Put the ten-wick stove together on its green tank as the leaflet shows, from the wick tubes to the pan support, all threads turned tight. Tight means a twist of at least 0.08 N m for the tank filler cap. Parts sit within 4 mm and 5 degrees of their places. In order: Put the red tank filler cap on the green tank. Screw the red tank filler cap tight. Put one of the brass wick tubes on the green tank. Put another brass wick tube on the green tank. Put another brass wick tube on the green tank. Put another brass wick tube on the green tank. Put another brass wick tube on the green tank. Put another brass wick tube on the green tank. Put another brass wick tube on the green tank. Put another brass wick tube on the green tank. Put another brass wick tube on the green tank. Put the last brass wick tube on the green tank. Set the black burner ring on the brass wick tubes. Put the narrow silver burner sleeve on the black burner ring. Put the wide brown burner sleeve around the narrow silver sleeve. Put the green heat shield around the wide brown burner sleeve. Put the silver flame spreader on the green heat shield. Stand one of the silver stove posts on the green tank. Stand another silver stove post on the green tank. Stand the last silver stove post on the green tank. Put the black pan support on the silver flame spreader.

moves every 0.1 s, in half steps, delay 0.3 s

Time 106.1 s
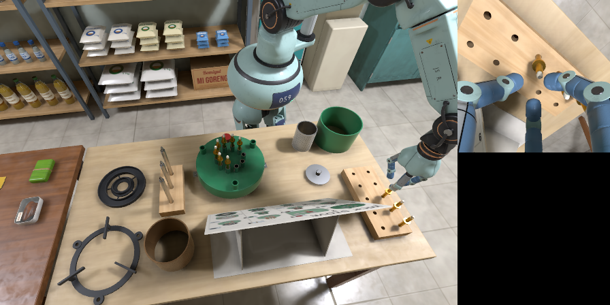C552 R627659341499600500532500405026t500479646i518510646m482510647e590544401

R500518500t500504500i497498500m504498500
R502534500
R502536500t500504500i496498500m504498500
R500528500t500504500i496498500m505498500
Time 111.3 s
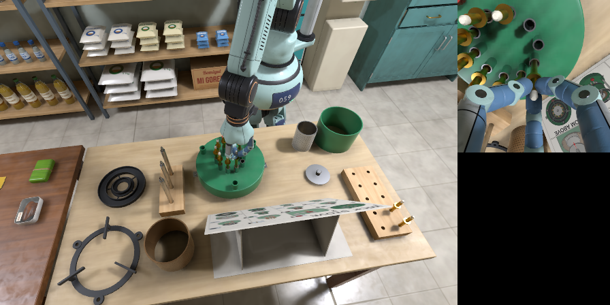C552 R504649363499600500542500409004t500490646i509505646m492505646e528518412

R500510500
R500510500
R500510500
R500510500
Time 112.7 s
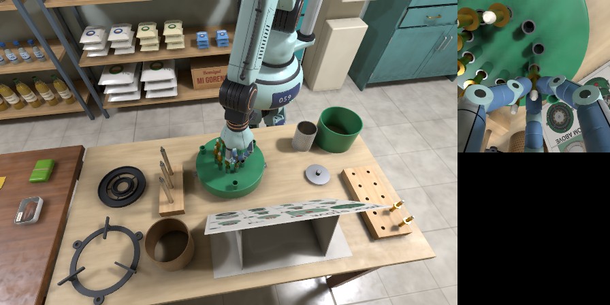C552 R504654363499600500542500409007t500488646i511506647m491506647e527521409

R528452495
R552470484500502500500m499500500
R579486477
R593502475500502500500
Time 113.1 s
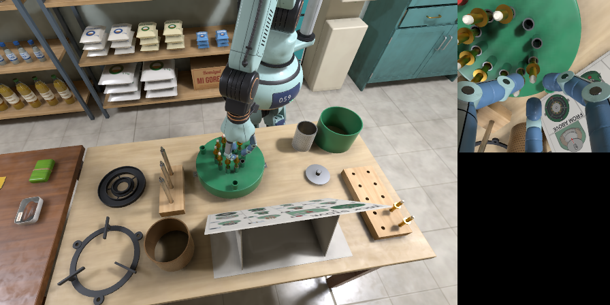C552 R505645363499600500542500409025t500479646i518510646m483510647e529516414

R601510473500504500500
R599512474
R599512474500502498500
R601512473500504498500
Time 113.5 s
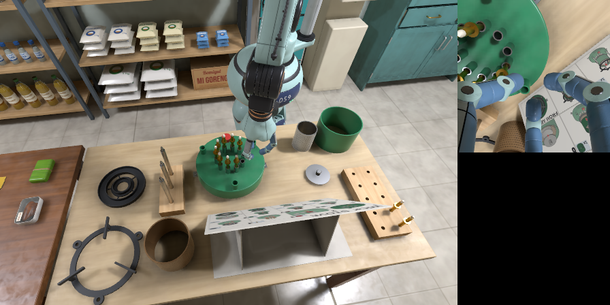C552 R520642359498600500541500409026t500479646i518510646m482510647e537514415

R599512474
R597514474500502498500
R601514473500504498500
R601512471500504498500
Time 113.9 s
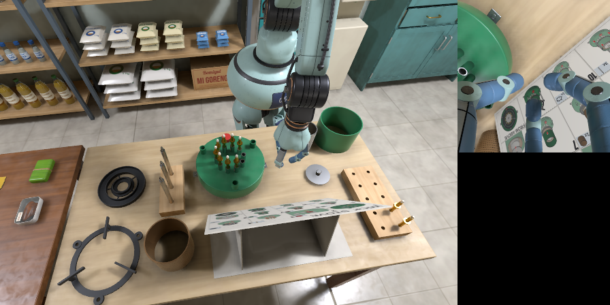C552 R542644353498600500539501408026t500479646i518510646m482510647e548516411

R600512471
R601514473500502498500
R597512474500504498500
R599512474500504498500
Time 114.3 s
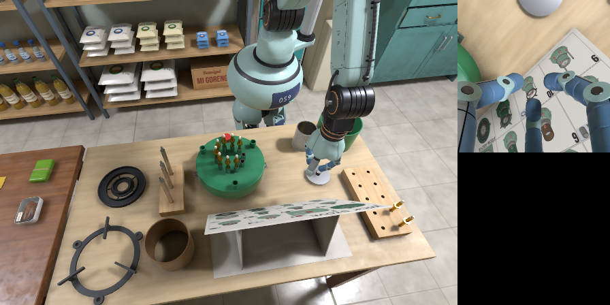C552 R564647347498600500536501407026t500479646i518510646m482510647e558521407

R599514474
R599514474500502498500
R599512474500504498500
R597514474
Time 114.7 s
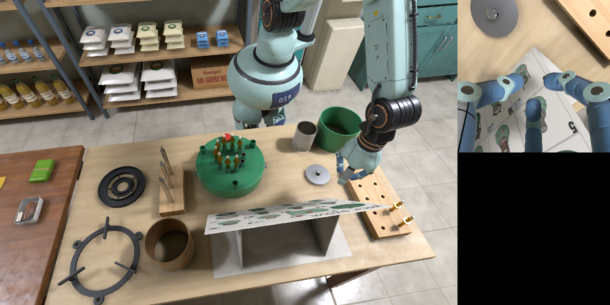C552 R586650341499600500534501406026t500479646i518510646m482510647e569528403

R599516472498502498500
R597520472498504498500
R593524475
R568530481500502498500
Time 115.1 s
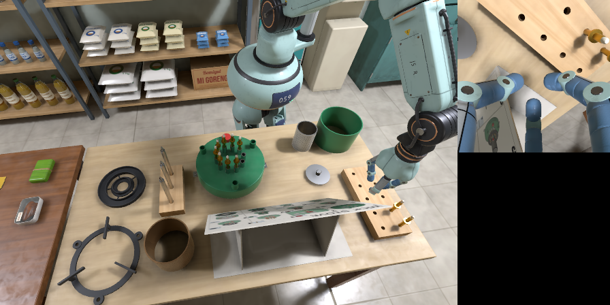C552 R608653335499600501532501405026t500479646i518510646m482510647e580539399

R543530488
R519520494
hold
hold
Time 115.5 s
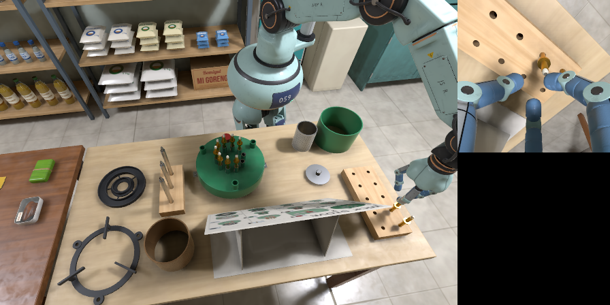C552 R627658330499600500530500405026t500479646i518510646m482510647e590553396

hold
R498516498t500504500i496498500m504498500
R497530496500502500500
R498534498t500504500i496498500m504498500
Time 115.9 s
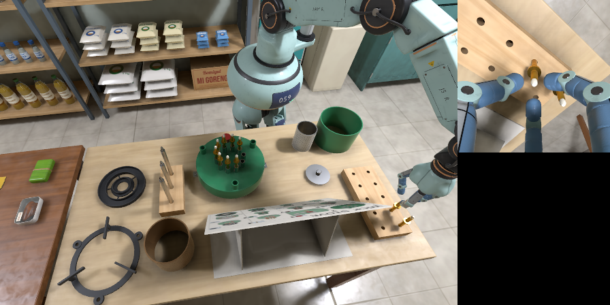C552 R630661329500600500530500405026t500479646i518510646m482510647e591556395

R500528500t500504500i496498500m505498500
R500516500t500504500i496498500m504498500
Rt500504500i496498500m505497500
Rt500504500i496497500m505497500
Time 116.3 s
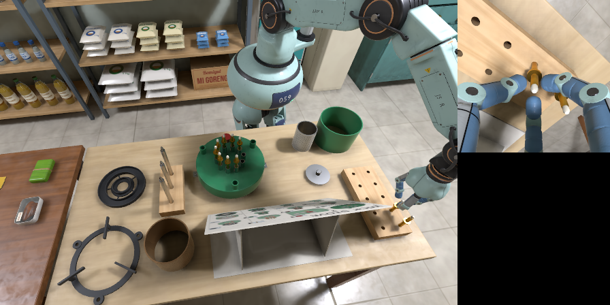C552 R629666329500600500529500404018t500483646i515509646m485508647e591559394

Rt500504500i496497500m505497500
Rt500501500i499499499m502499499
R500496500t500506497i491495495m509495495
R500472500t500512493i484491489m516491489
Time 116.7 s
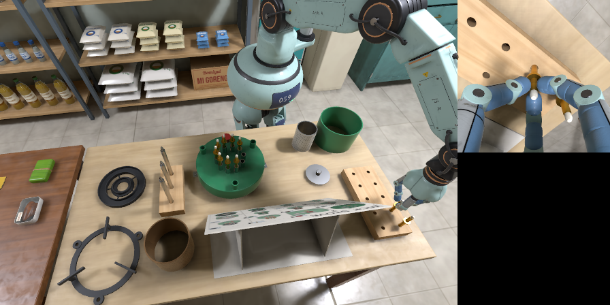C552 R629668329500600500529500404008t500488646i511506647m490506647e592560394

R498446500t500515491i480489486m520488485
R485436507500502500500
R466444514500506500500m519489486
R439458523500510500500
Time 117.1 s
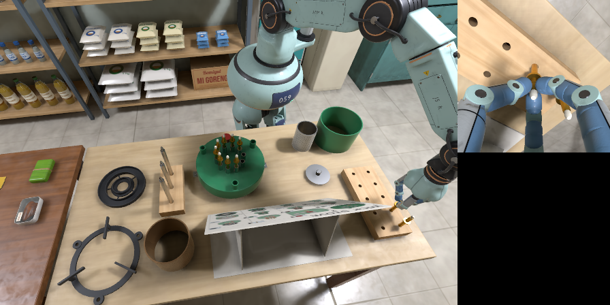C552 R629665329500600500529500404005t500489646i509505646m492505647e591559394

R417472534500514502500
R401482538500516502500
R399488539502516500500
R398490541502516500500
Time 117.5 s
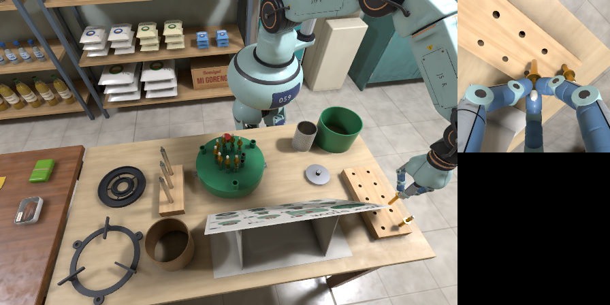C552 R622653332500600499525499403004t500490646i509505646m492505646e586545398

R398492541500516502500
R398492541500516502500
R398492541502516502500
R399492539502516502500
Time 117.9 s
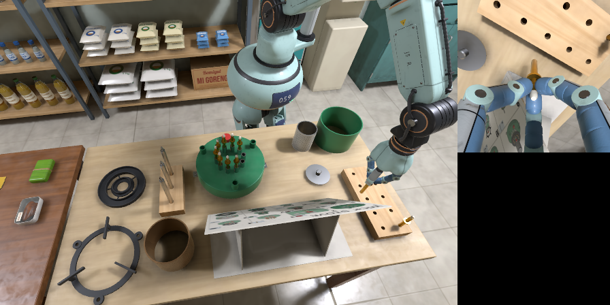C552 R600650340501600499513499401004t500490646i509505646m492505646e575531403

R399492539500518502500
R398490541500518502500
R400490541502516502500
R400492541502516500500
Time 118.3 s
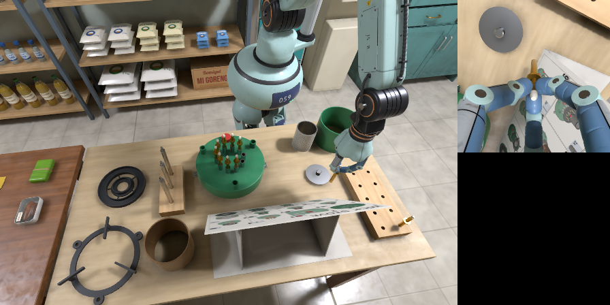C552 R578649349500600500501500400004t500490646i509505646m492505646e564522408

R397492539500516500500
R397492539500516502500
R399492539500516502500
R401492538500518502500
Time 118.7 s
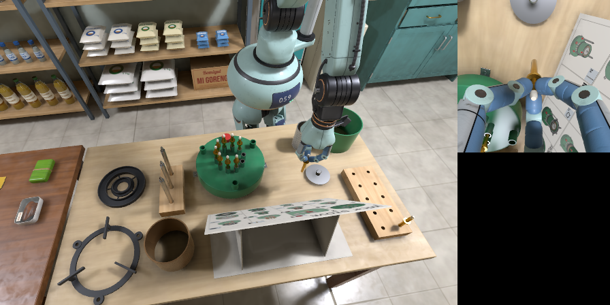C552 R556647358501600500488500401004t500490646i509505646m492505646e553515413

R399492539502518502500
R397496539502516502500
R403500538500514502500
R428506527500512502500
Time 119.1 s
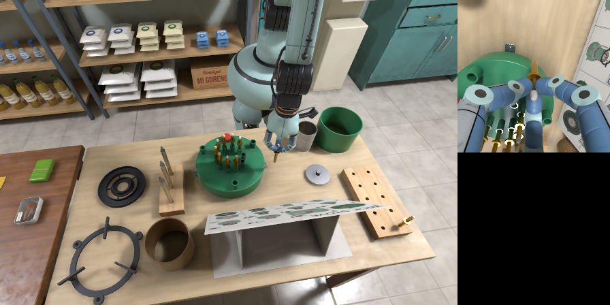C552 R534645367500600499476499403004t500490646i509505646m492505646e543511418

R453512519500508502500
R477510508500504502500
R492502501
hold
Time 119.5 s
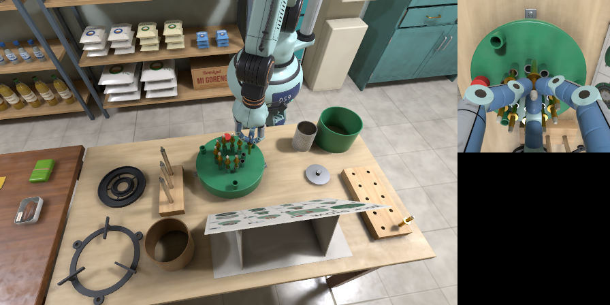C552 R513645375501600499465500406004t500490646i509505646m492505646e534510421

hold
hold
R500504498502500502500
R497506496
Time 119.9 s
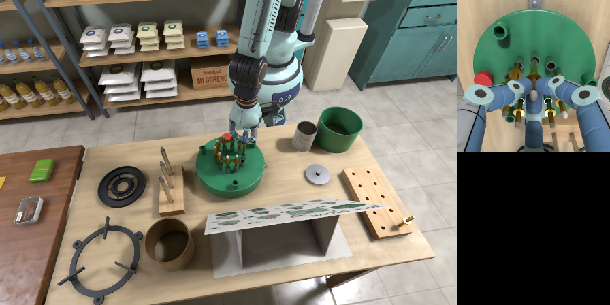C552 R510646376500600500463500407004t500490646i509505646m492505646e532511420

R497508496502500500500
R500510498
R500510500
R500510500
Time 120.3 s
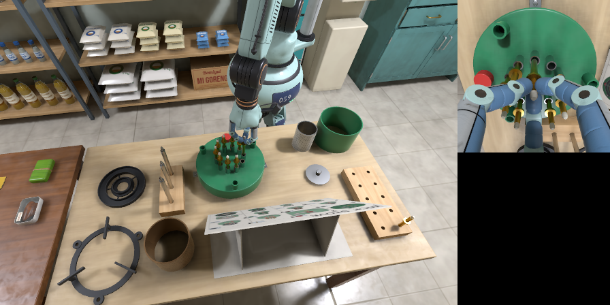C552 R510646376499600501463500407004t500490646i509505646m492505646e532511419

R500510500
R500510500
R500510500
R500510500
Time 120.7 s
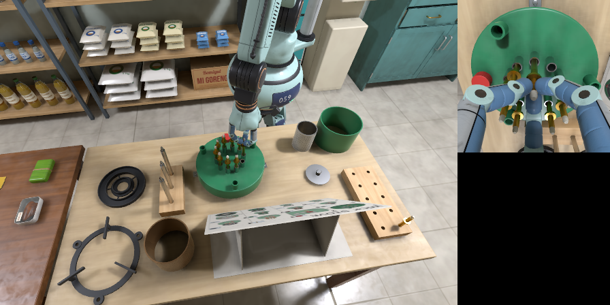C552 R510649376499600501463501407004t500490646i509505646m492505646e531513418

R500510500
R500510500
R500510500
R500510500
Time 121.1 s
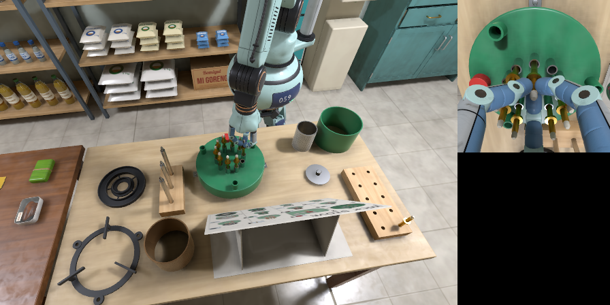C552 R510651376499600501463501407004t500490646i509505646m492505646e531514416

R500510500
R500510500
R500506500
hold
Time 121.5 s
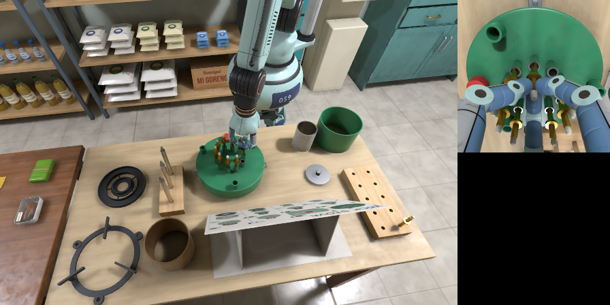C552 R510653376499600501463501407004t500490646i509505646m492505646e530515415

hold
R500500500
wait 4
Rt500508496i490494494m511494494
Rt500501500i499499500m501499500
Rt500498500i502501500m498501500
R500496500t500496500i503502500m497502500
R500472500t500491499i507504499m491505499
R502446500t500491500i508504500
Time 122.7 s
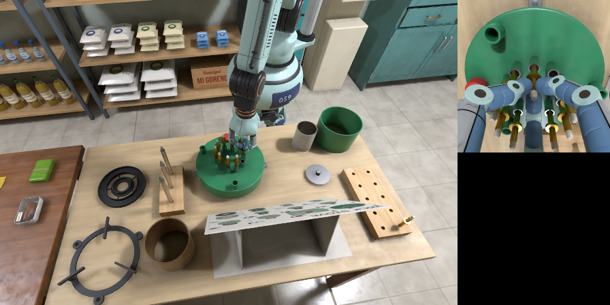C552 R510654376499600501463501407005t500489646i510505646m491505647e530516414

R513442496500498500500t500495500i505503500
R528452487500496500500
R554470474502492500500t500500501i501501501m499501501
R578486461502488500500
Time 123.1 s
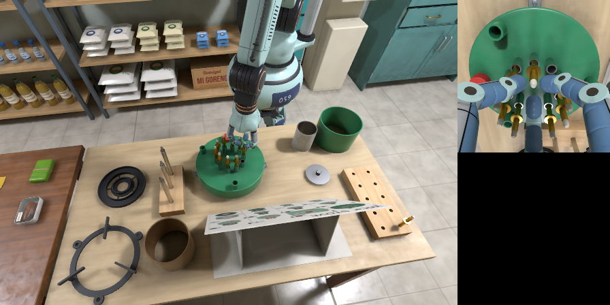C552 R510648375499600501463501407021t500481646i516509646m484509646e531512418

R591500455500486500500
R595508454500484498500
R597512452500484498500
R595512452498486498500
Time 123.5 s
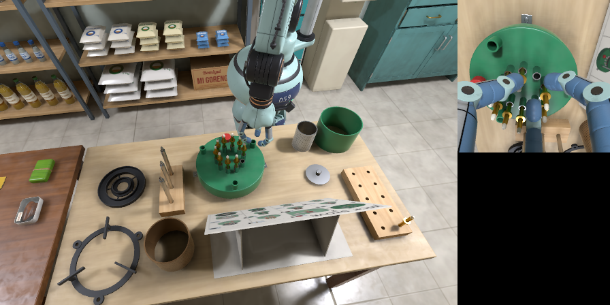C552 R521641370499600501469501405026t500479647i518511647m482511647e538510421

R595510454498486498500
R595510454500486498500
R595512454500484498500
R597512454500484498500
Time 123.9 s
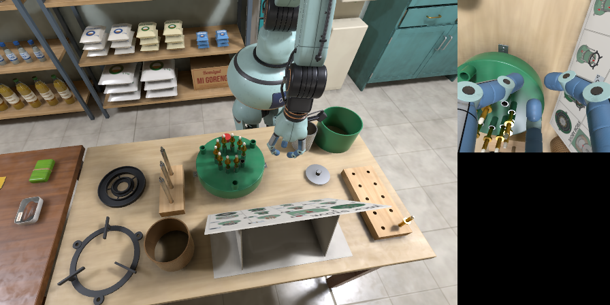C552 R543643360499600501480501402026t500479647i519511647m482511647e548513415

R597510454500486498500
R595510454498486498500
R597512452498484498500
R597512452500484498500
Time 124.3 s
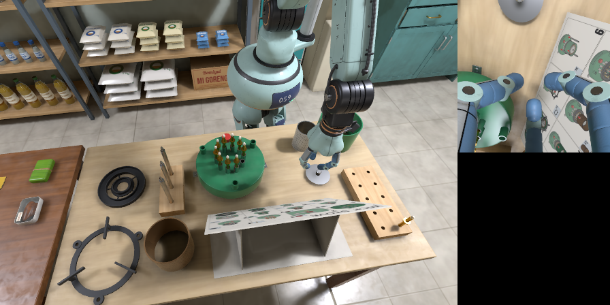C552 R564645349499600501491501400026t500479647i519511647m482511647e558519409

R595512454500486498500
R597512454498486498500
R599510451498484498500
R597510452500484498500
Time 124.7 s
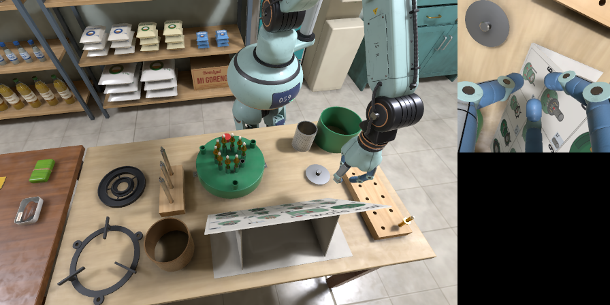C552 R585648339499600501503501400026t500479647i519511647m482511647e568528403

R595514454500486498500
R593518454498486498500
R589524455498486498500
R584532458498488498500
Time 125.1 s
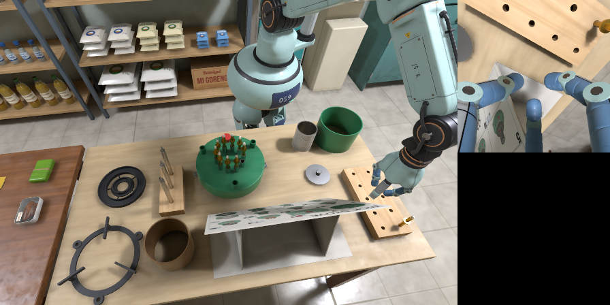C552 R607650329499600501514501401026t500479647i519511647m482511647e578541397

R562538470500490498500
R533538482500494498500
R515524491
hold
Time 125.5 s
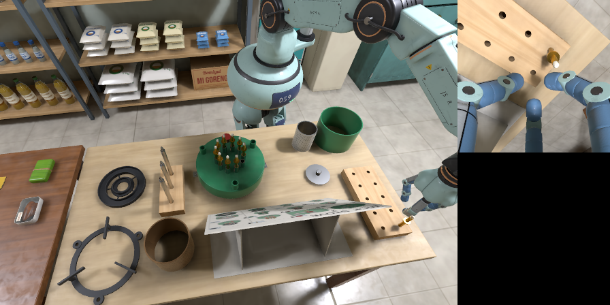C552 R626655319499600500524501403026t500479647i519511647m482511647e589563391

hold
hold
R500516498t500506500i495497500m505497500
R500534498
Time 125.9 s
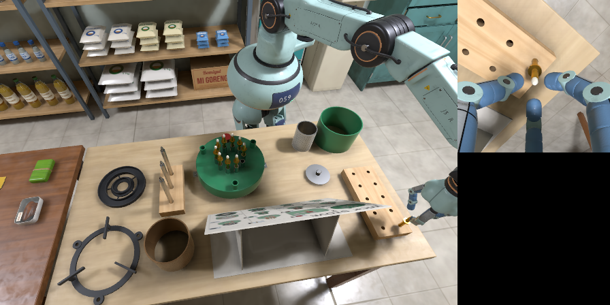C552 R631660317500600500527501404026t500479647i519511647m482511647e591573390

R500538500t500506500i495497500m505497500
R502528500498500500500t500506500i495497500m505497500
R502516500t500506500i495497500m505497500
R500506500t500506499i495497499m505497499
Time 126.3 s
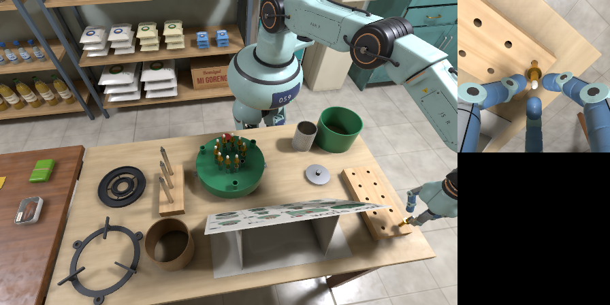C552 R631664317500600500526500404018t500484647i515509647m485509647e591576390

Rt500506499i494497499m506497499
Rt500504498i494496497m506496497
Rt500510494i487492491m513492491
R500496500t500515490i480488485m520488485
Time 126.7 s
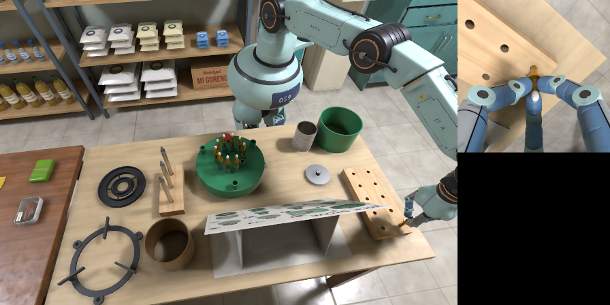C552 R631668317500600500527500404007t500490647i511506647m489506647e592578389

R498470500t500516490i479488485m521488485
R496440503t500515491i480489486m520489486
R483418507500496500500
R466410514500494500500
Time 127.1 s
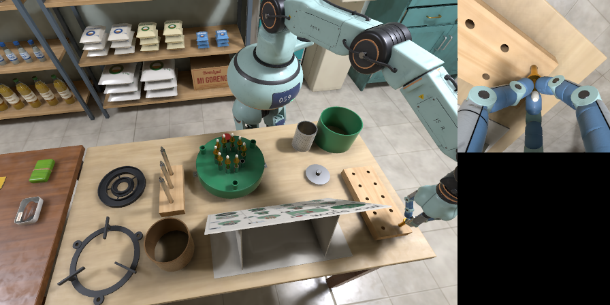C552 R631668317500600500526500404004t500491646i509505646m491505646e592578389

R445418524502490500500
R428434531502486500500
R417452536500484502500
R410464539500484502500
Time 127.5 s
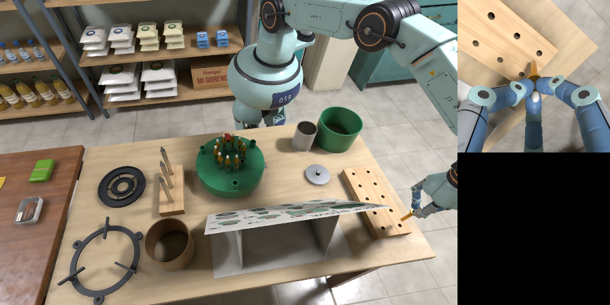C552 R627651318500600499529499404004t500492646i509505646m491505646e589561392

R406476540502484500500
R404482540502482500500
R404490540502482502500
R402496540500482502500
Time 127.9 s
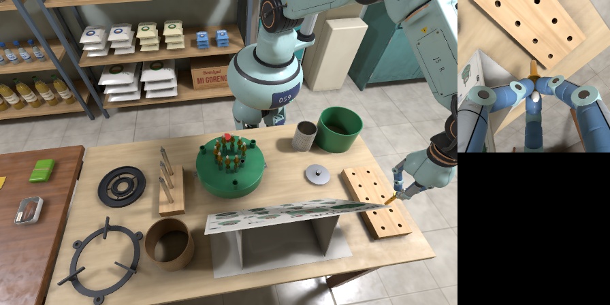C552 R610640326500600499540499408004t500492646i509505646m491505646e579539398

R404500540500482502500
R404502542502482502500
R402504542502482502500
R402504540500482502500
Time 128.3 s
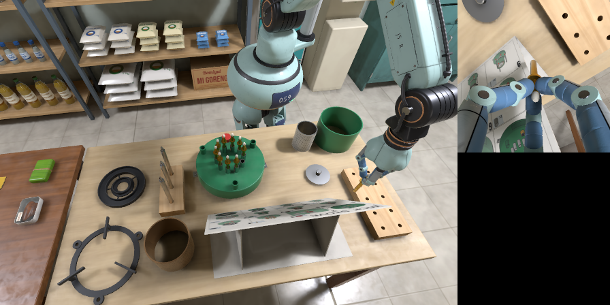C552 R589638335501600499552499414004t500492646i509505646m491505646e568526405

R404504540500482502500
R406504542502482502500
R402504542500482500500
R404506540500482500500
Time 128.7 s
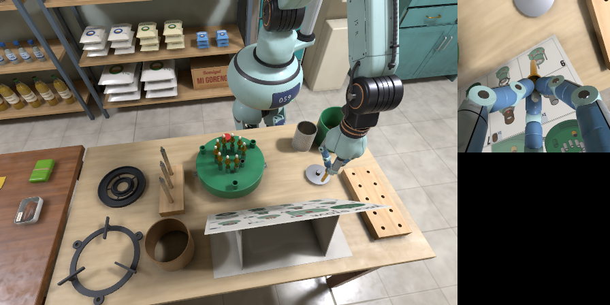C552 R567638344500600499563499422004t500492646i509505646m491505646e558519410

R402504540500482502500
R404504540500482502500
R404506540500482502500
R404508542502482502500
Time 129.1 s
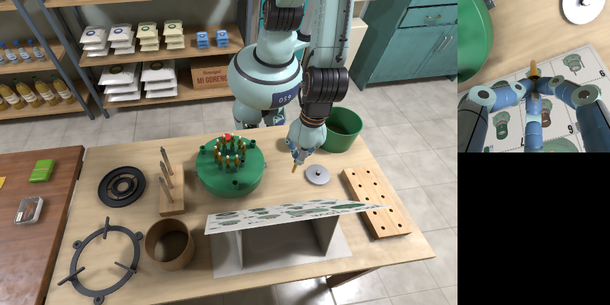C552 R546639353501600499573499432004t500492646i509505646m491505646e549514414

R404512540502482502500
R411518537500484502500
R432524529500488502500
R457526518500492502500m521490486
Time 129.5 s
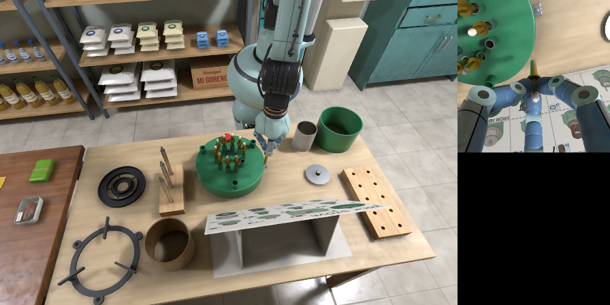C552 R525641362501600500582499443004t500492646i509505646m491505646e539512417

R481516508500496502500
hold
hold
hold
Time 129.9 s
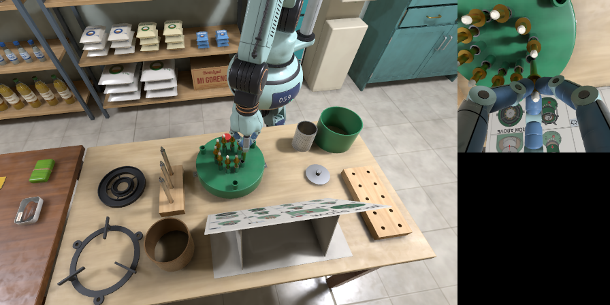C552 R510645368500600500587500451004t500492646i509505646m491505646e531513417

R500502500
R498504500500500498500
R498506500501500494500
R498508500
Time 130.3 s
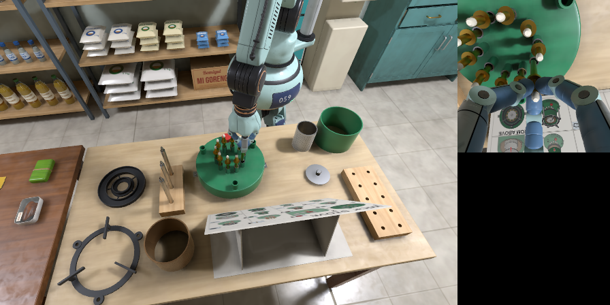C552 R509646369500600500587500451004t500492646i509505646m491506646e531514416

R498510500
R500508500
R500508500
R500510500
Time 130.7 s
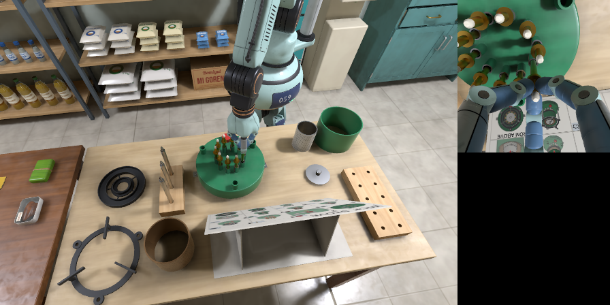C552 R509647369502600500587498451004t500492646i509505646m491506646e530515415

R500510500
R500510500
R500510500
R500510500
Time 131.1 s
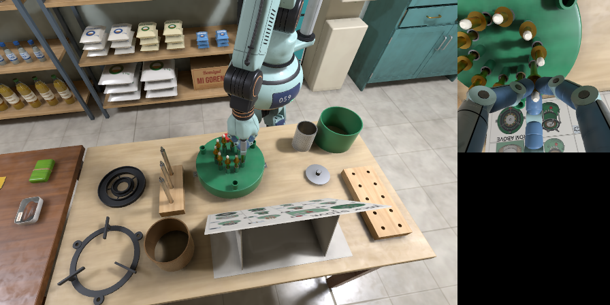C552 R509649369502600500587498451004t500492646i509505646m491506646e529516414

R500510500
R500510500
R500510500
R500510500
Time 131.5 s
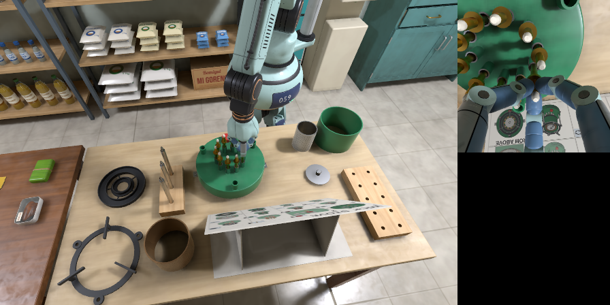C552 R509652369502600500587498451004t500492646i509505646m491506646e529517413

R500508500
R500506500
R500502500
hold
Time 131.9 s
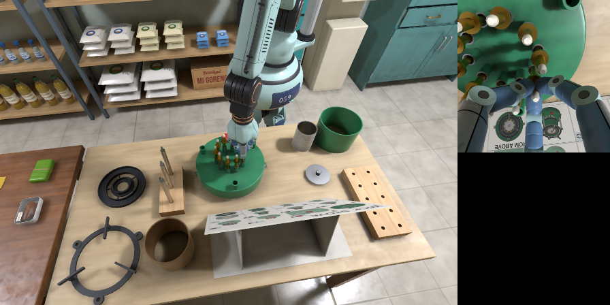C552 R509654369502600500587498451004t500492646i509505646m491506646e528518411

hold
Rt500507497i489494494m511494494
Rt500499500i499500500m501500500
Rt500498500i502501500m498501500
R500496500t500496500i503502500m497502500
R500470500t500491499i507504499m493504499
R500440500t500491500i507504500m493504500
